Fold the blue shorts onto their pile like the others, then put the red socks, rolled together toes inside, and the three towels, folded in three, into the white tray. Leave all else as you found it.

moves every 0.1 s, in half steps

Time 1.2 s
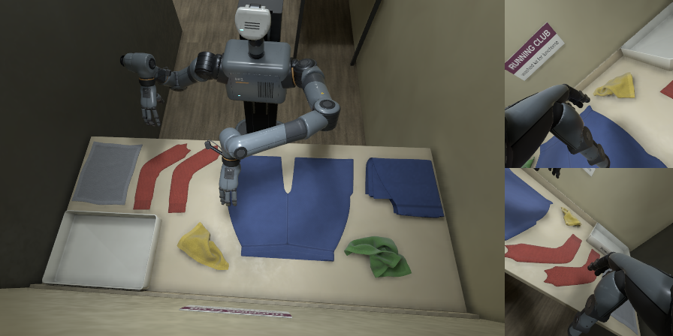C567 R388749425500600500487500401096t517487622i529606624m506607625r482607621e395776493 L471741332499600500513500599096t517513622i529394623m506393625r482393621e561698383

hold
L511498501500498500500
L527496500500496500500
L547494501500492500500
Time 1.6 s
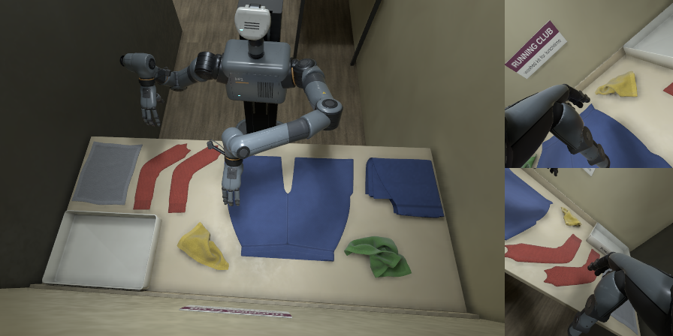C567 R388750425500600500487500401096t517487622i529606624m506607625r482607621e395776493 L475741332500600500511500599096t517513622i529394623m506393625r482393621e563698383

L566492502500488500500
L576490504500486500500
L578488505500484500500
L577490508501486499500
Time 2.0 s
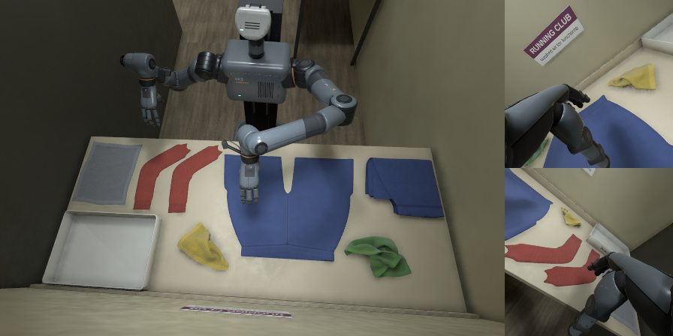C567 R388749425500600500487500401096t517487622i529606624m506607625r482607621e395776493 L491738332499600499500501600096t517513622i529394623m506393625r482393621e575697387

L576490510501486499500
L576490510501486499500
L576490510500486500500
L576492512500484500500
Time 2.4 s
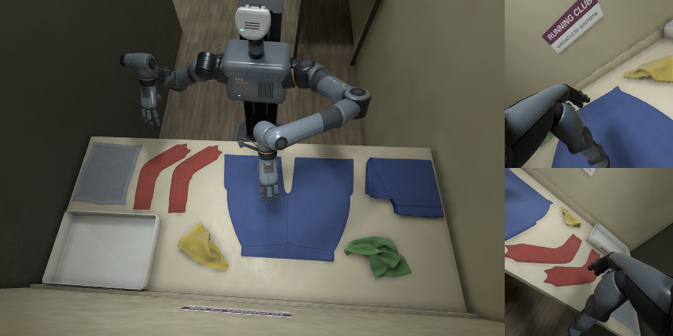C567 R388750425501600500487500401096t517487622i529606624m506607625r482607621e395776493 L508736334499600499489501599096t517513622i529394623m506393625r482393621e587696393

L576492515501484499500
L574492517501486499500
L574492517501486499500
L574492517500484500500
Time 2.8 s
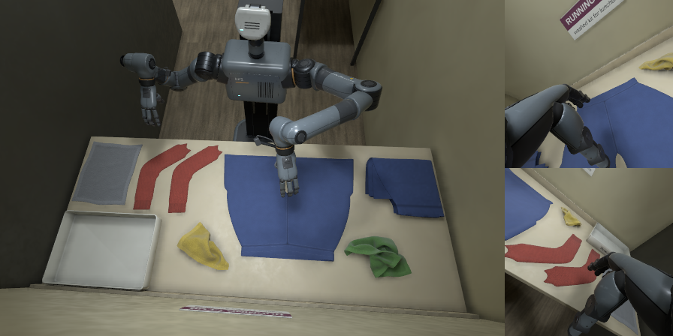C567 R388750425501600500487500401096t517487622i529606624m506607625r482607621e395776493 L523735337500600500479500598096t517513622i529394623m506393625r482393621e598696401

L576492518500484500500
L574494519501486499500
L574496519501486499500
L573496521501484499500
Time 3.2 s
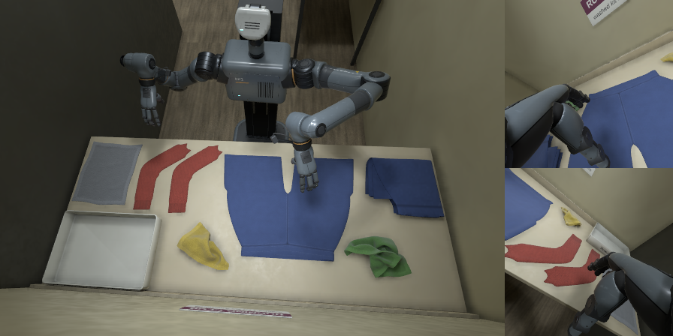C567 R388750425500600500487500401096t517487622i529606624m506607625r482607621e395776493 L541734341500600500467500594096t517513622i529394623m506393625r482393621e608696411

L574496522501484499500
L574496522500484500500
L575498524500484500500
L574498525500484500500
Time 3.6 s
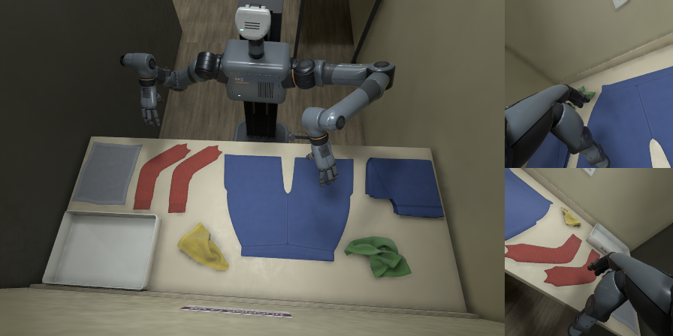C567 R388749425500600500487500401096t517487622i529606624m506607625r482607621e395776493 L558733346500600499455500590096t517513622i529394623m506393625r482393621e615697423

L572498526501482499500
L571500528501482499500
L569500529500480500500
L569500532500480500500
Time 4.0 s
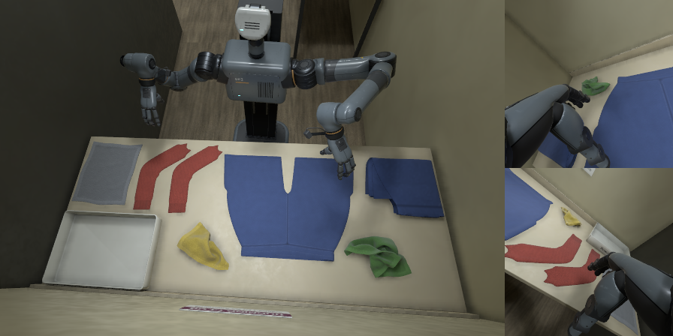C567 R388750425500600500487500401096t517487622i529606624m506607625r482607621e395776493 L573733352500600499443500582096t517513622i529394623m506393625r482393621e620698436

L570500533501480499500
L569500535501480499500
L566500537500480500500
L566498540500480500500e504512558
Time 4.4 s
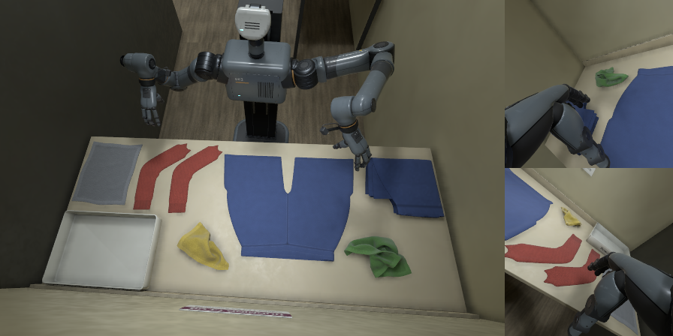C567 R388750425500600500487500401096t517487622i529606624m506607625r482607621e395776493 L589733360500600499431500573096t517513622i529394623m506393625r482393621e622699449

L566498543501480499500
L564500542500480500500
L564500542500482500500
L561500544501482499500
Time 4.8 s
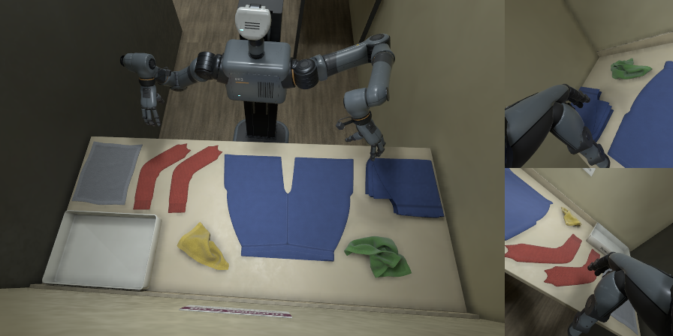C567 R388749425500600500487500401096t517487622i529606624m506607625r482607621e395776493 L603733369500600499421500562096t517513622i529394623m506393625r482393621e622702463

L560500546501482499500
L561500547500480500500
L561500547500480500500e487514552
L552500542500484500500e488514540
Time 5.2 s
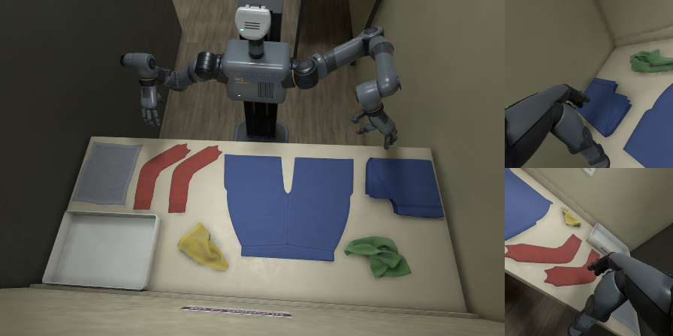C567 R388749425500600500487500401096t517487622i529606624m506607625r482607621e395776493 L616733379500600499413500550096t517513622i529394623m506393625r482393621e619704475

L539498532501488499500e491510529
L525500518501492499500
hold
L501500501
hold
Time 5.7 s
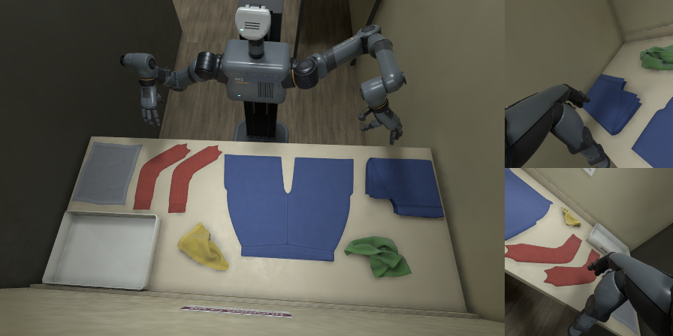C567 R388750425500600500487500401096t517487622i529606624m506607625r482607621e395776493 L621733382500600500411500546096t517513622i529394623m506393625r482393621e618706479

hold
L497500497
L490502492498502504500
L478502485495504507500
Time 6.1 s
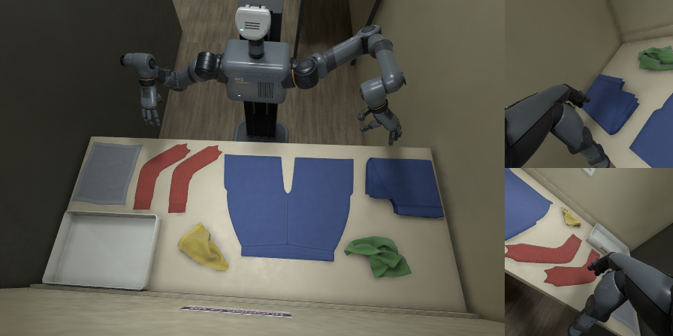C567 R388749425500600500487500401096t517487622i529606624m506607625r482607621e395776493 L619733381498600499412499547096t517513622i529394623m506393625r482393621e618706479

L464504475492508512500
L448506466490510519500e504490486
L433506458487510525500e504486480
L415504453486512532500e507490475
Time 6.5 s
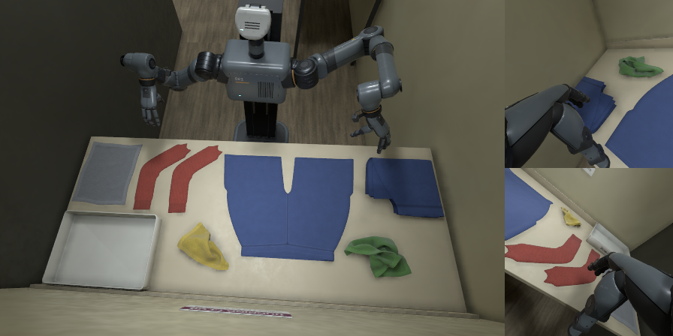C567 R388749425500600500487500401096t517487622i529606624m506607625r482607621e395776493 L608734374485599493415491552096t517513622i529394623m506393625r482393621e619704475

R500500500 L399500451485512540500e509492471
L385496450486510547500e509490465
L372488451486508556500e508490461
L361478453487506563500e508492458
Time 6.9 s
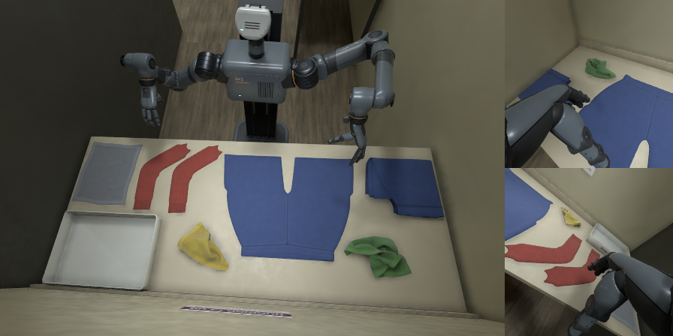C567 R388749425500600500487500401096t517487622i529606624m506607625r482607621e395776493 L578732363447583486429465562096t517513622i529394623m506393625r482393621e621702467

L355468458491502570500e507492456
L353456463497498578500e505492452
L356444463504492585500e506494446
L365432460512486591500e504494445
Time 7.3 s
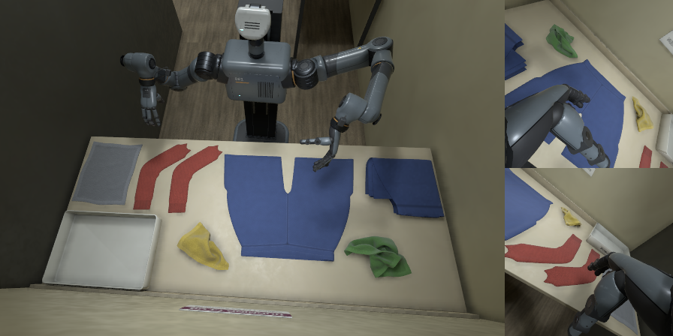C567 R388749425500600500487500401096t517487622i529606624m506607625r482607621e395776493 L545720355410540484459431559096t517513622i529394623m506393625r482393621e622700456

L382426458521480595500e502500442
L401424450532474598500
L422428441540468598500
L446442428550464597500
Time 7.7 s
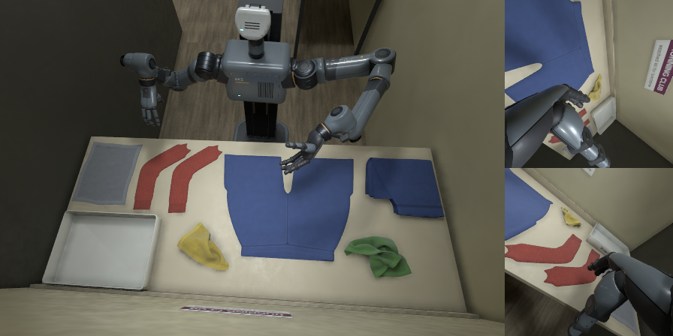C567 R388749425500600500487500401096t517487622i529606624m506607625r482607621e395776493 L526704345406485470503407536096t517513622i529394623m506393625r482393621e622700442

L466460418562460595500
L485484409573456593500
L499506409582452591500
L510518418587450588500
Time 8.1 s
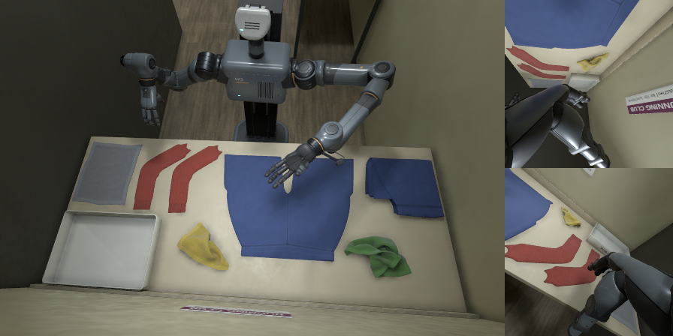C567 R388749425500600500487500401096t517487622i529606624m506607625r482607621e395776493 L523699322451461422567426494096t517513622i529394623m506393625r482393621e619703428

L516522434593452588500
L517526453596454589500
L513528472596454589500
L503534489595456584500
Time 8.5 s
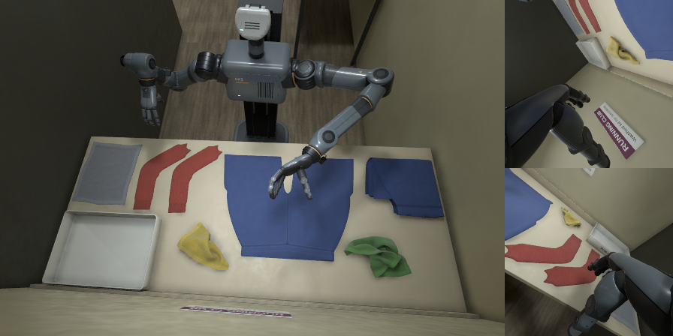C567 R388749425500600500487500401096t517487622i529606624m506607625r482607621e395776493 L527706313490504401598482489096t517513622i529394623m506393625r482393621e617704421

L497540503591460577500
L489546515587462570500
L485548525583460562500
L484550530579460555500e492492488
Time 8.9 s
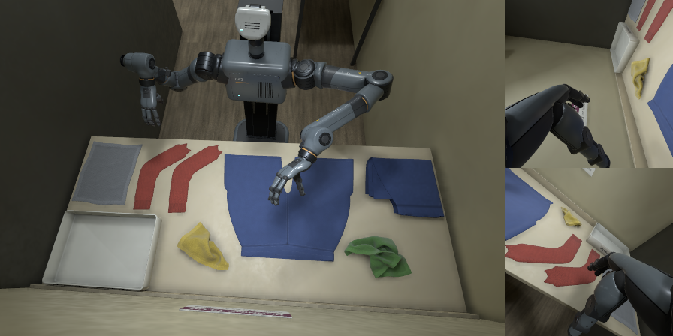C567 R388749425500600500487500401096t517487622i529606624m506607625r482607621e395776493 L525720317498570428589534531096t517513622i529394623m506393625r482393621e615703418

L491552535575460548500e493490493
L505554536570458536500
L525556531564458523500
L541552528555462513500
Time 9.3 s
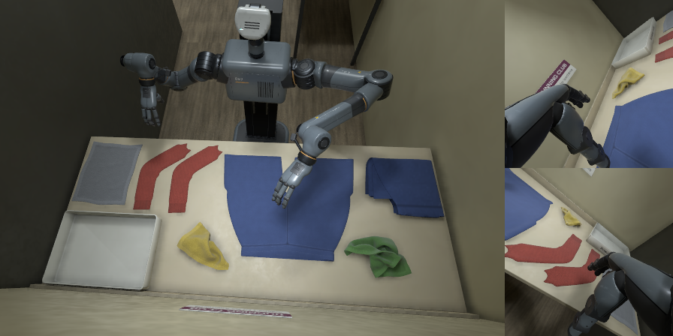C567 R388749425500600500487500401096t517487622i529606624m506607625r482607621e395776493 L527731325494594466567529568096t517513622i529394623m506393625r482393621e614702417

L550546522544468504500
L550538520534474499500e505508506
L544532516526478496500
L536524513520484495500
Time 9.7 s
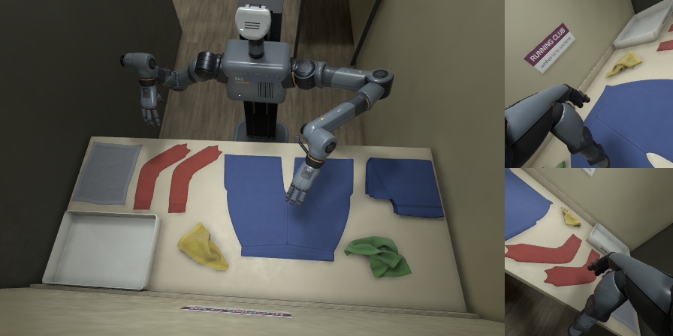C567 R388749425500600500487500401096t517487622i529606624m506607625r482607621e395776493 L538741330498600494549506587096t517513622i529394623m506393625r482393621e615703419

L528516510516490497500
L517510507509494498500
hold
L500500500501500499500
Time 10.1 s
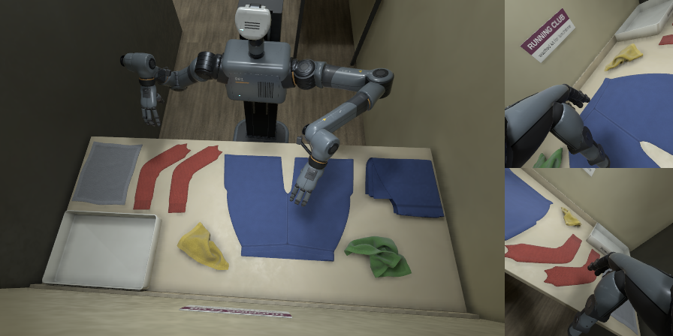C567 R388749425500600500487500401096t517487622i529606624m506607625r482607621e395776493 L541743332500600500546500589096t517513622i529394623m506393625r482393621e615703419

hold
hold
hold
R501500499
R503498494499496501500
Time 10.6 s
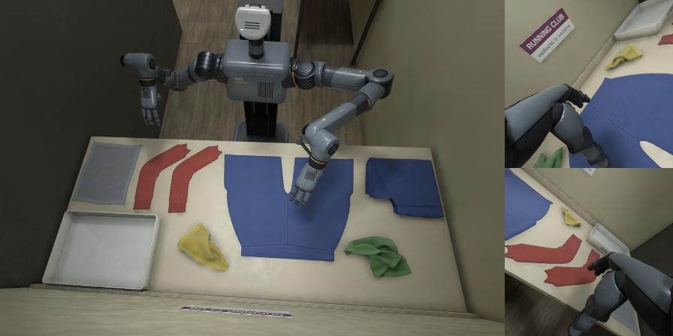C567 R388749425500600500487500401096t517487622i529606624m506607625r482607621e395776493 L541743332500600500546500589096t517513622i529394623m506393625r482393621e615703419

R508498488497490503500
R514498479494484503500
R519496470493476504500
R526494463490470504500e491494484
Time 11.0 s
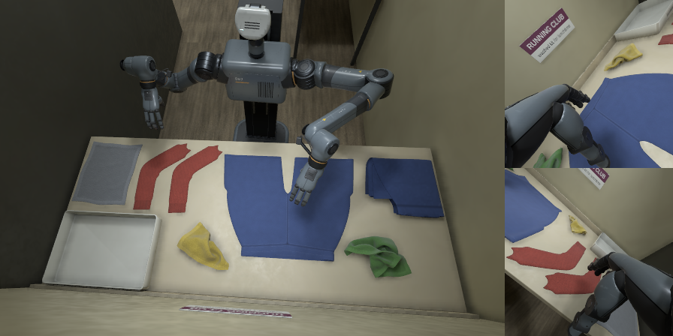C567 R391749419498600495502495400096t517487622i529606623m506607625r482607621e394776490 L541743332500600500546500589096t517513622i529394623m506393625r482393621e615703419

R533492456488466505500
R539490451486462505500
R547488447484456506500e489498470
R555486445481452506500e487494471
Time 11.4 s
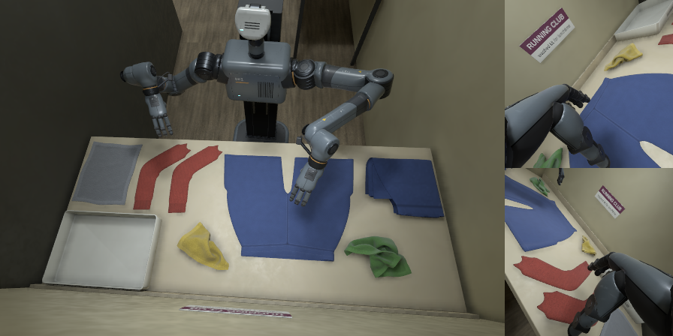C567 R400746408496599483533486407096t517487622i529606623m506607625r482607621e391775485 L541743332500600500546500589096t517513622i529394623m506393625r482393621e615703419

R564484442478448506500e488494465
R573482440474444504500e489496461
R581480440471444504500e489494458
R588478445470444503500e490492456
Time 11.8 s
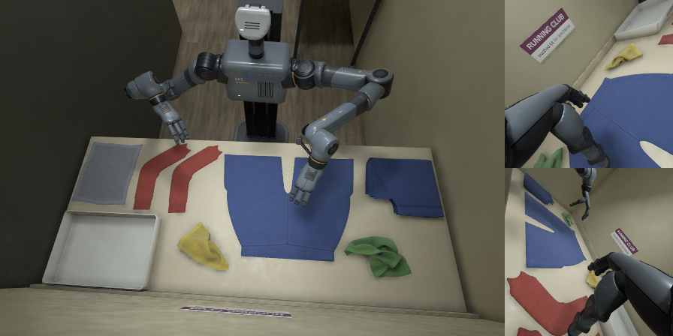C567 R414743395501594467564474428096t517487622i529606623m506607625r482607621e388773476 L541743332500600500546500589096t517513622i529394623m506393625r482393621e615703419

R596474448467442500500e490490456
R600474453466442498500e491486454
R603474456465444497500e490484453
R604474460465448494500e491484451
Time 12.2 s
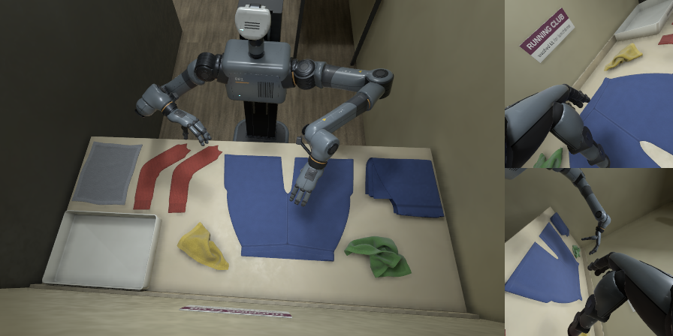C567 R439736382521582448588461475096t517487622i529606623m506607625r482607621e385769466 L541743332500600500546500589096t517513622i529394623m506393625r482393621e615703419

R604478463467452490500e493482453
R602480464467456487500e492478456
R599484467468462486500e494476457
R594490467471468486500e494474457
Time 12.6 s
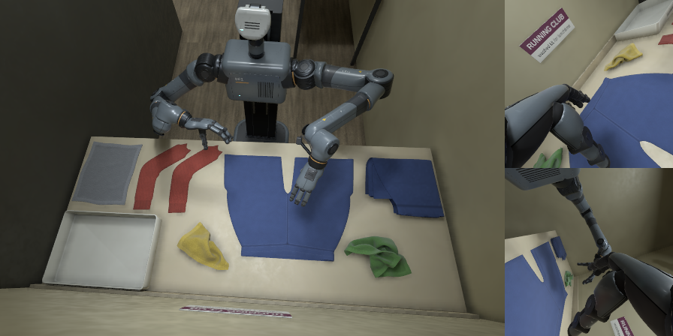C567 R462732374545566440587452513096t517487622i529606623m506607625r482607621e383764455 L541743332500600500546500589096t517513622i529394623m506393625r482393621e615703419

R585496463471476486500e495472459
R579502459474484486500e495470461
R573500456475492482500e496468463
R566484451474500475500e497474467
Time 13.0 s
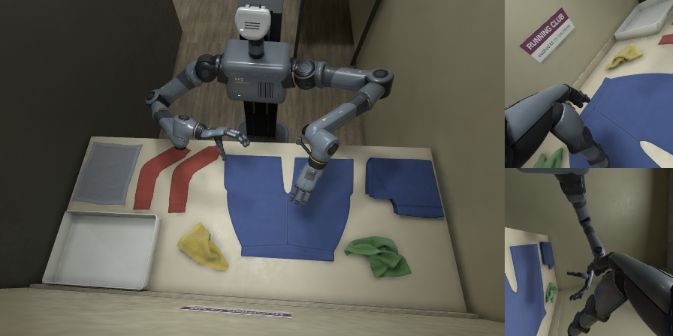C567 R480731364558548434579448531096t517487622i529606623m506607625r482607621e382757446 L541743332500600500546500589096t517513622i529394623m506393625r482393621e615703419

R551460449476510465500e504484469
R532438452482516459500e507490472
R516432458491522460500e510502478
R505438461500526465500e515512481
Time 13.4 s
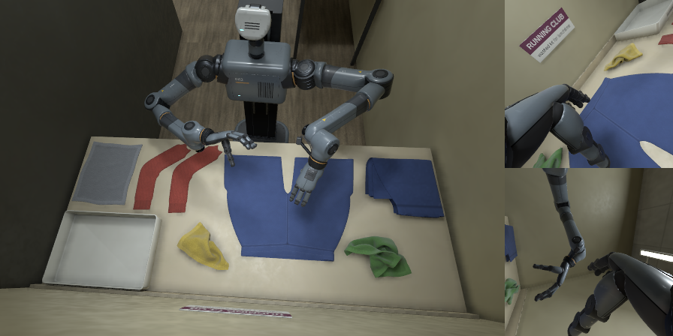C567 R486719355559526424568433530096t517487622i529606623m506607625r482607621e383754440 L541743332500600500546500589096t517513622i529394623m506393625r482393621e615703419

R499452463510524469500e516514482
R498470464518522475500
R499492469526520484500e512508484
R501508472533518492500e509502483
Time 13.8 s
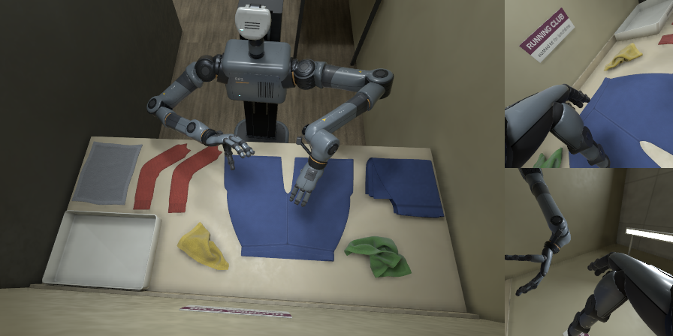C567 R485713346550529418557418506096t517487622i529606623m506607625r482607621e386755436 L541743332500600500546500589096t517513622i529394623m506393625r482393621e615703419

R507526481540514502500e507494483
R510540491544510507500e504488483
R513548502548506511500e501480483
R509554510549504515500e498474486
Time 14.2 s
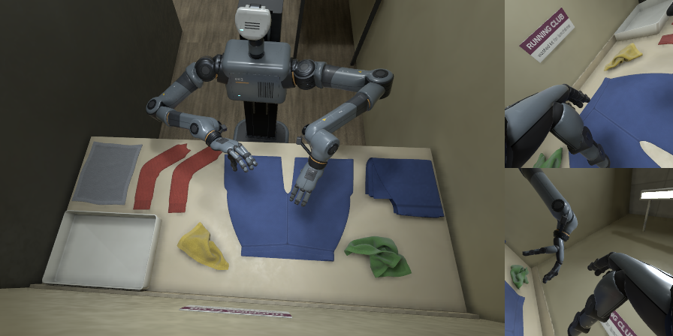C567 R487723344542558430561425475096t517487622i529606623m506607625r482607621e386753432 L541743332500600500546500589096t517513622i529394623m506393625r482393621e615703419

R507554520549502518500e495468486
R504554531547502519500e492464488
R499554538547500522500e493466490
R493550544544500525500e495466491
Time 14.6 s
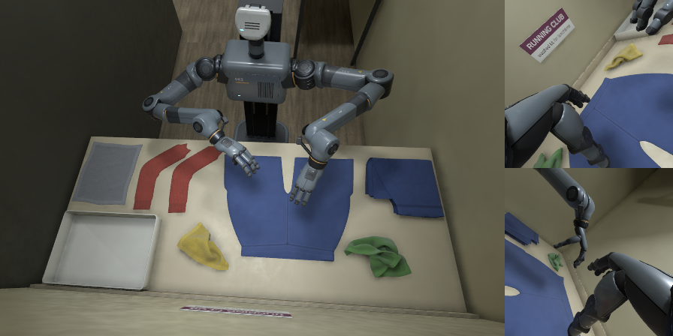C567 R487736352531584455570448451096t517487622i529606623m506607625r482607621e385746430 L541743332500600500546500589096t517513622i529394623m506393625r482393621e615703419

R489546548541500525500e496468493
R488542549537500523500
R486536547533500522500
R483530547530498521500
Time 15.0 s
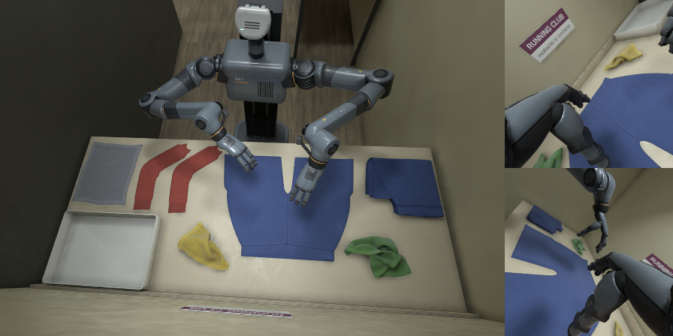C567 R484745364516597480576475440096t517487622i529606623m506607625r482607621e384739429 L541743332500600500546500589096t517513622i529394623m506393625r482393621e615702419

R484524544526498520500
R484518539522498518500
R486514532518498516500
R489512526514498512500
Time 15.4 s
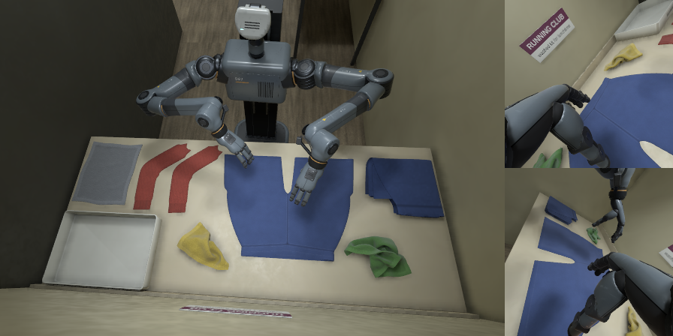C567 R480749372504600495579494439096t517487622i529606623m506607625r482607621e383735428 L541743332500600500546500589096t517513622i529394623m506393625r482393621e615702419

R492508521511500509500
R494504514508500506500
R495502507
hold
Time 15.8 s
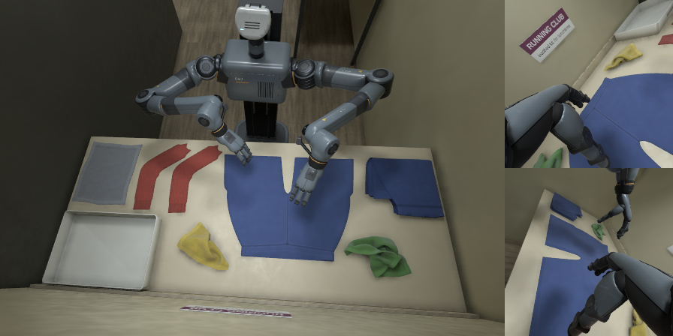C567 R479751375500600500579500439096t517487622i529606623m506607625r482607621e383733428 L541743332500600500546500589096t517513622i529394623m506393625r482393621e615702419

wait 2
B500500501
B500500506
B500500514
L501500501 B500500523
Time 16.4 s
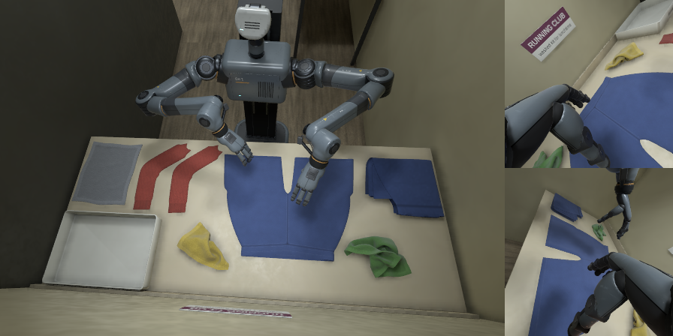C567 R479750375500600500580500440096t517487622i529606623m506607625r482607621e384733426 L542743332500600500545500589096t517513622i529394623m506393625r482393621e616702421

R503500500 B500500530
L504500502 B500500537
B500500543
B500500549
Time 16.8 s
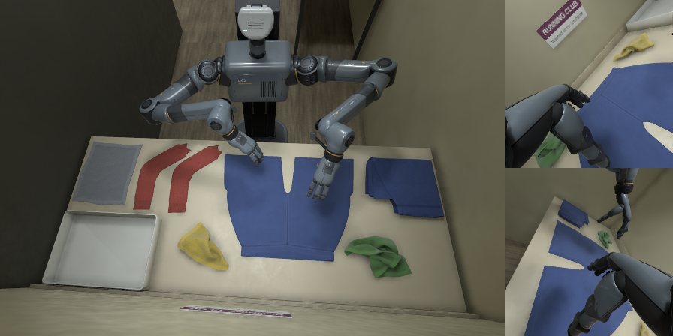C567 R492751373500600500586500450096t517487622i529606623m506607625r482607621e391734414 L560743338500600500535500594096t517513622i529394623m506393625r482393621e622702434

R503498500 B500500555
L501500501 B500500561
B500500566
L501500501 B500500570
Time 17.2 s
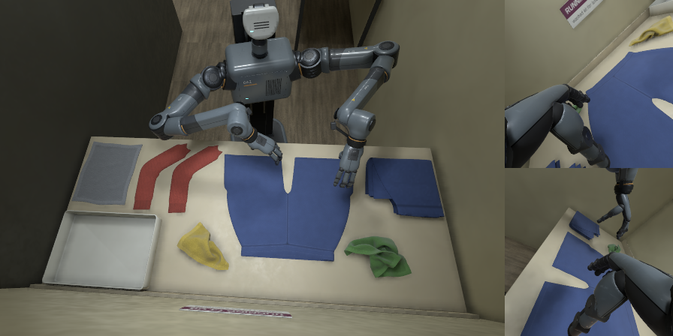C567 R512750373500600500594500466096t517487622i529606623m506607625r482607621e405734395 L584743350500600500517500599096t517513622i529394623m506393625r482393621e629702456

B500500574
B500500578
B500500580
B500500582
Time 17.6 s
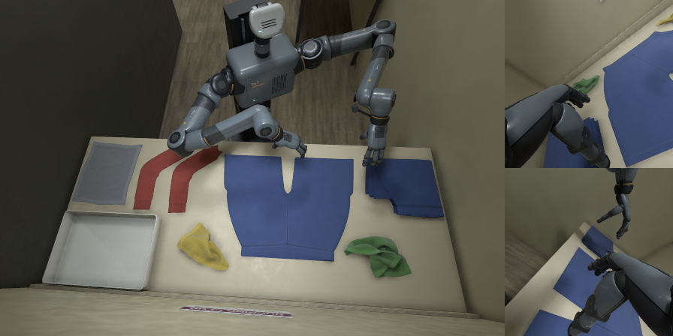C567 R536750378500600500599500488096t517487622i529606623m506607625r482607621e427734374 L612743373500600500494500600096t517513622i529394623m506393625r482393621e631702486

B500500584
B500500584
B500500584
B500500583
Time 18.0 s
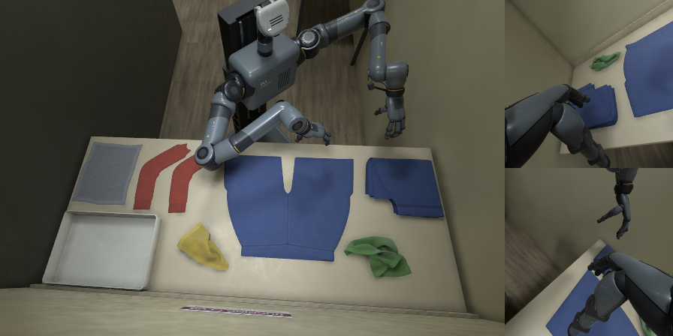C567 R558750388500600500599500511096t517487622i529606623m506607625r482607621e456733359 L633743400500600500472500596096t517513622i529394623m506393625r482393621e625702518

B500500582
B500500580
B500500576
B500500572
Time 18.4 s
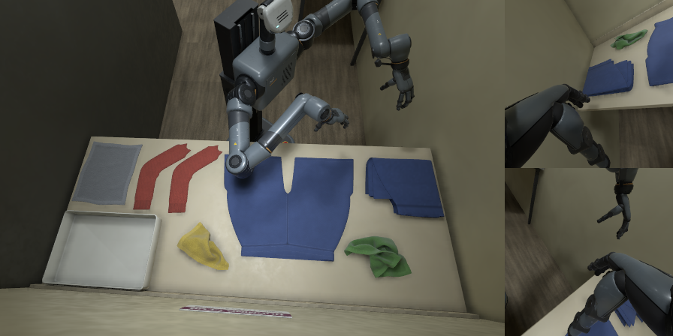C567 R581750407500600500593500537096t517487622i529606623m506607625r482607621e487733351 L650743438500600500447500585096t517513622i529394623m506393625r482393621e613702546

B500500568
B500500564
B500500558
B500500552
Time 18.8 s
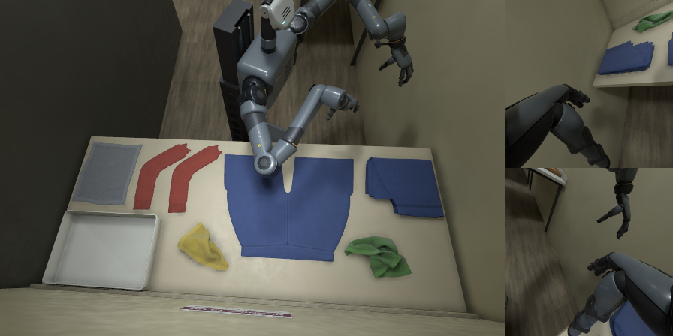C567 R594750423500600500584500555096t517487622i529606623m506607625r482607621e512733351 L656743468500600500432500573096t517513622i529394623m506393625r482393621e598702567

R499500499 B500500546
B500500539
L500500497 B500500532
R499500499 B500500525
